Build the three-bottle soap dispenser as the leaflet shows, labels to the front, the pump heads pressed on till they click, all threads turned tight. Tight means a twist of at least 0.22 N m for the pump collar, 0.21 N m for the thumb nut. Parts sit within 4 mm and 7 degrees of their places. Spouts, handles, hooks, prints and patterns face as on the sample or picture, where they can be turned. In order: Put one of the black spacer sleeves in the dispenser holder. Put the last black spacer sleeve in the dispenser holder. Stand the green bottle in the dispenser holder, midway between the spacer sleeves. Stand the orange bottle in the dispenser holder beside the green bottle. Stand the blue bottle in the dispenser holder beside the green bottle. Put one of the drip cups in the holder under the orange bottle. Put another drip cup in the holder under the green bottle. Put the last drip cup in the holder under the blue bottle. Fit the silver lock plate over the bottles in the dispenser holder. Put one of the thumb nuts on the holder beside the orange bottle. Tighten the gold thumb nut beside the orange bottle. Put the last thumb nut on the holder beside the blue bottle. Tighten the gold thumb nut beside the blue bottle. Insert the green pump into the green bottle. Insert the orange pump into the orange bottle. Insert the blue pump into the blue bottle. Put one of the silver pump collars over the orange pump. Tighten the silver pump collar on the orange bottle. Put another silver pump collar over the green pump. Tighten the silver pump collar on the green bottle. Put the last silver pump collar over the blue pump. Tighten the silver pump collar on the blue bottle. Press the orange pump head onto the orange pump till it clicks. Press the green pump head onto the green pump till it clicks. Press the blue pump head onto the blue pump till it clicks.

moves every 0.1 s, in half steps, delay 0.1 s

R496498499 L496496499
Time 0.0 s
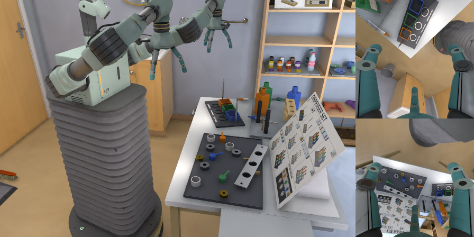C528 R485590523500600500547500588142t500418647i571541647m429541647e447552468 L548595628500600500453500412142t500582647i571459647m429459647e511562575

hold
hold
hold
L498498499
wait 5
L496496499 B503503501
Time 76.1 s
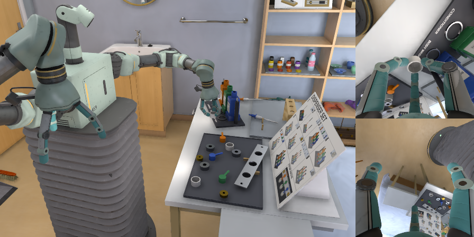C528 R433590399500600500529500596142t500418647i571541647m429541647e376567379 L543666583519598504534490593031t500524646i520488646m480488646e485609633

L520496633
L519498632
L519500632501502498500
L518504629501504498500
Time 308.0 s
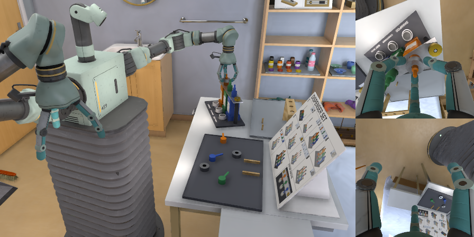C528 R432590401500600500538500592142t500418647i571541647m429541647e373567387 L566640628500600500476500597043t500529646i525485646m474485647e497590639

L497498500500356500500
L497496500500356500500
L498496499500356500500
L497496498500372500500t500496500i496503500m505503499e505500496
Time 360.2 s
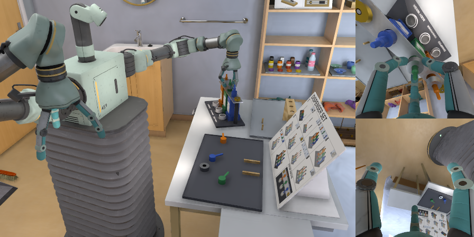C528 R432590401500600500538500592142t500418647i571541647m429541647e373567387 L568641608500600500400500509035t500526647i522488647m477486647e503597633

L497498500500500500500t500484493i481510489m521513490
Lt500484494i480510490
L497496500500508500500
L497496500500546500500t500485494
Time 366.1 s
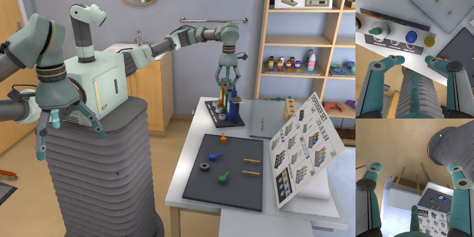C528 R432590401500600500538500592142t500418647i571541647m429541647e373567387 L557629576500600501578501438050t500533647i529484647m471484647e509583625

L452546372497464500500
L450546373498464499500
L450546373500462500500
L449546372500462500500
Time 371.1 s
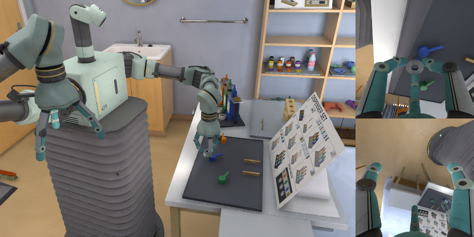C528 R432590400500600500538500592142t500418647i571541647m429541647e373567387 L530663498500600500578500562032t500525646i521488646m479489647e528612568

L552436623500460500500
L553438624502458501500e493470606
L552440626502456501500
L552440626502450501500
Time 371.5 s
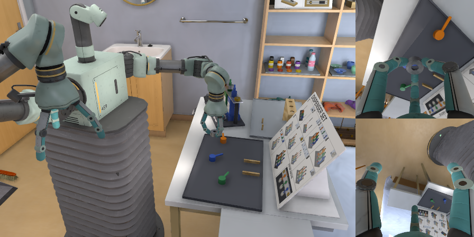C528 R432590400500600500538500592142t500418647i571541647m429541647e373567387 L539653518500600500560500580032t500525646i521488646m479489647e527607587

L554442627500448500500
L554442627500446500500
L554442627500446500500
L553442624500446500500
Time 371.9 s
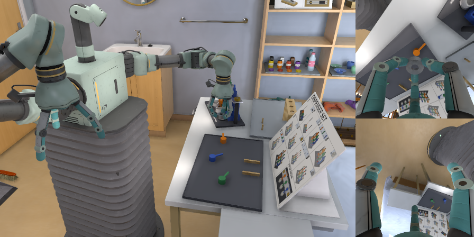C528 R432590401500600500538500592142t500418647i571541647m429541647e373567387 L549644540500600500533500594032t500525646i521488646m479489647e523601603

L553442624500448500500
L553442624500452500500
L552442626502456501500
L552444626503458500500
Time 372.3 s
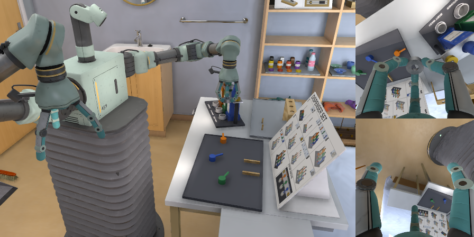C528 R432590401500600500538500592142t500418647i571541647m429541647e373567387 L558634560499600500505500600032t500525646i521488646m479489647e517595615

L552448626503456500500e471456541
L554458627501448498500e478460531
L551468621501438498500e480466525
L538486591500440500500i485510493m517508492e487484515
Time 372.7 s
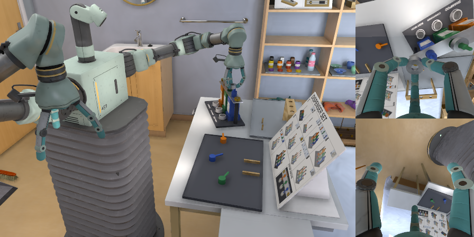C528 R432590401500600500538500592142t500418647i571541647m429541647e373567387 L567627582499600500476500597032t500525646i521488646m479489647e512588621

L522500558501448498500
L510508524501468498500
hold
hold
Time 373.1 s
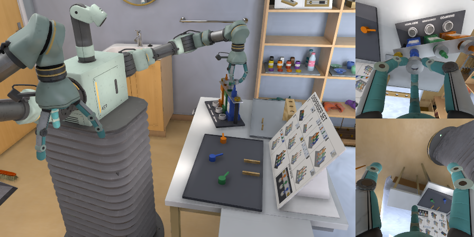C528 R432590401500600500538500592142t500418647i571541647m429541647e373567387 L570628589500600500454500589032t500525646i522489646m480488646e511588623

hold
Lt500487495i483508493m515509493
hold
hold
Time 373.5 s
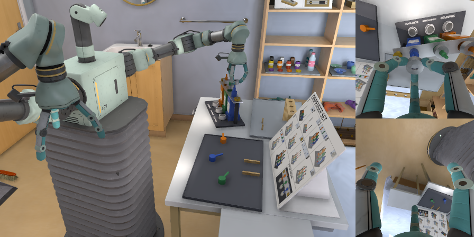C528 R432590401500600500538500592142t500418647i571541647m429541647e373567387 L570628589500600500453500589032t500524646i521488646m480488646e511588623

hold
L496498499
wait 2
L497496500
hold
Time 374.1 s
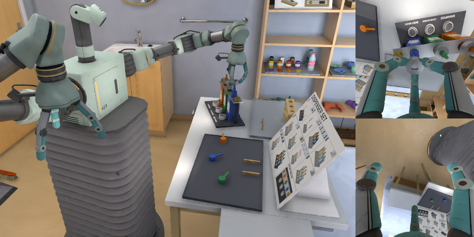C528 R432590401500600500538500592142t500418647i571541647m429541647e373567387 L570628589500600500454500589032t500524646i521488646m480488646e511588623

hold
L497500500
L498504499
L498510499499500502500
L500512500
L499512502
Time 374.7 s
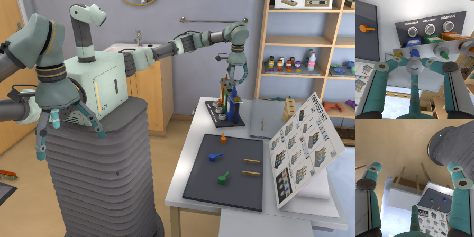C528 R432590401500600500538500592142t500418647i571541647m429541647e373567387 L570629589499600500454500589032t500524646i521488646m480488646e511589623

L497510500
L497512500
L497512500
L497512500
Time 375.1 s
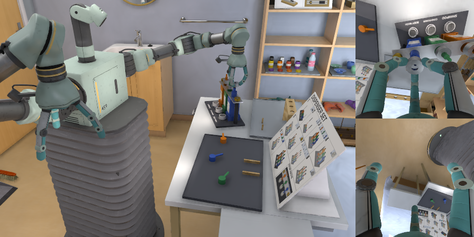C528 R432590401500600500538500592142t500418647i571541647m429541647e373567387 L570631588499600500453500589032t500524646i521488646m480488646e511590623

L497512500
L497512500
L497512500
L499512502
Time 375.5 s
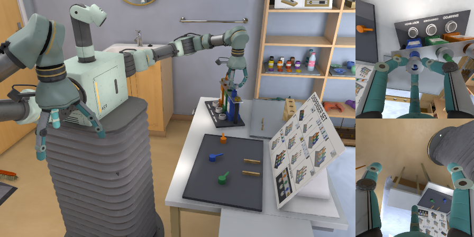C528 R432590401500600500538500592142t500418647i571541647m429541647e373567387 L570634588499600500454500589032t500524646i521488646m480488646e511592623

L499512502
L497512500
L497512500
L497512500
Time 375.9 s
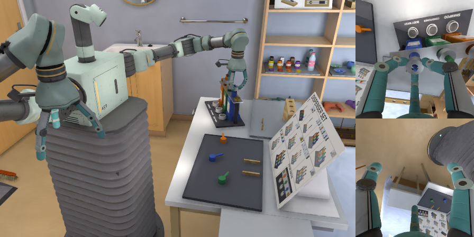C528 R432590401500600500538500592142t500418647i571541647m429541647e373567387 L570636589499600500454500589032t500524646i521488646m480488646e511593624

L497512500
L497512500
L497512500
L497510500
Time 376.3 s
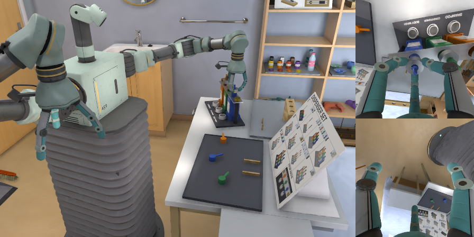C528 R432590401500600500538500592142t500418647i571541647m429541647e373567387 L570639589499600500453500589032t500524646i521488646m480488646e511595624

hold
L497496500
hold
L500498500
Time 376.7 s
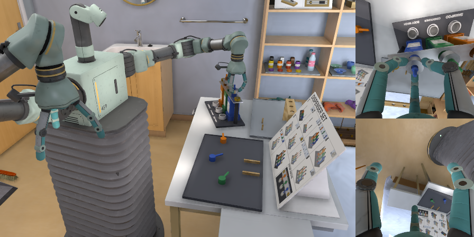C528 R432590401500600500538500592142t500418647i571541647m429541647e373567387 L570639589499600500453500589032t500524646i521488646m479488647e511595624

hold
hold
hold
L498498499500544500500
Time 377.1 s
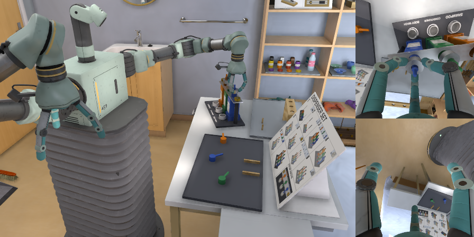C528 R432590401500600500538500592142t500418647i571541647m429541647e373567387 L570639589499600500454500589032t500524646i521488646m479488647e511595624

L498498499500590500500
L498498499500626500500
L497498500498636499500
L497498500498638499500
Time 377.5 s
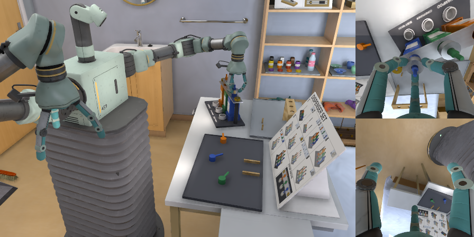C528 R432590401500600500538500592142t500418647i571541647m429541647e373567387 L570639588499600501501499600032t500524646i521487646m479489647e511592624

L497498500497638500500i485510492m517508492
L497498500497640500500
L497498500497640500500
L497498500498640499500
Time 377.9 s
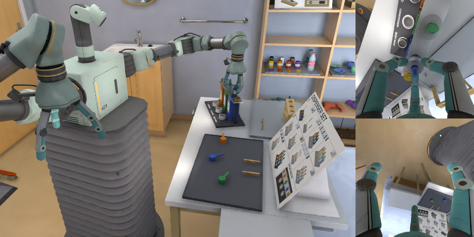C528 R432590401500600500538500592142t500418647i571541647m429541647e373567387 L570639588499600500572501569032t500524646i521488646m479489647e510590624

L497498500498640499500
L497498500498640499500
L497498500499640502500
L497498500499638502500
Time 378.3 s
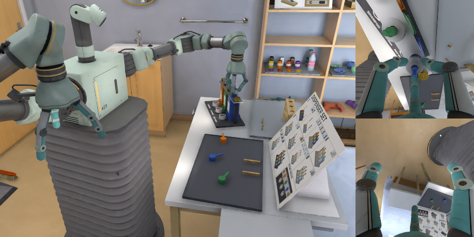C528 R432590401500600500538500592142t500418647i571541647m429541647e373567387 L570640588499600500600501495032t500524646i521488646m479488647e510588625

L497498500499638502500
L497498500497638500500
L497498500497640500500
L497498500497640500500
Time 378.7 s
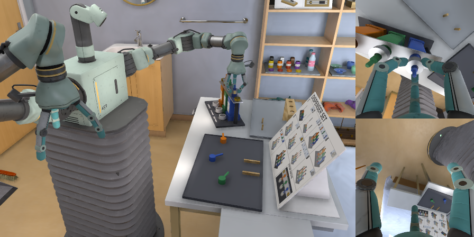C528 R432590401500600500538500592142t500418647i571541647m429541647e373567387 L570640588499600500566501425032t500524646i521488646m479488647e510586624

L498498503499640502500
L499498502499640502500
L499498502499640502500
L497498500497640500500
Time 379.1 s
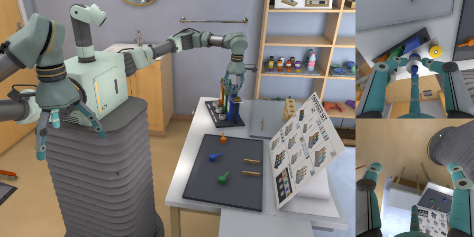C528 R432590401500600500538500592142t500418647i571541647m429541647e373567387 L570640589499600500491500400032t500524646i521488646m479488647e510584624

L497498500497640500500
L497498500497640500500
L499498502500634500500t500491496i489508495m513506494
L497498500500602500500t500497499i496503499m505502499
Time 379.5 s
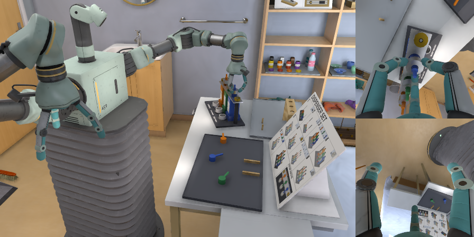C528 R432590401500600500538500592142t500418647i571541647m429541647e373567387 L570640589499600500422499438032t500524646i521488646m479488647e509582624

L497498500500564500500t500501500i501500500m499500500
L497498500500530500500t500502500i502499500m498499500
Lt500503500i503499500m497498500
Lt500503500i503499500
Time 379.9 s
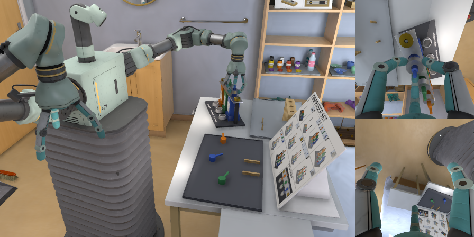C528 R432590401500600500538500592142t500418647i571541647m429541647e373567387 L570640589499600500404499471037t500526646i523486646m477488647e509581624

Lm498499500
Lm498498499
Lt500501500
L497498500501492498500
L497498500500478497500
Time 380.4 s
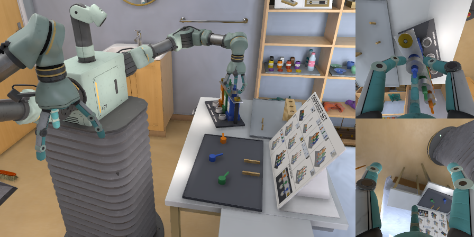C528 R432590401500600500538500592142t500418647i571541647m429541647e373567387 L570640589499600500404499471043t500529646i525485646m474485646e509581624

L497498500500446497500
L497496500500408497500i501500500
L497496500500378500500
L497496500500362500500
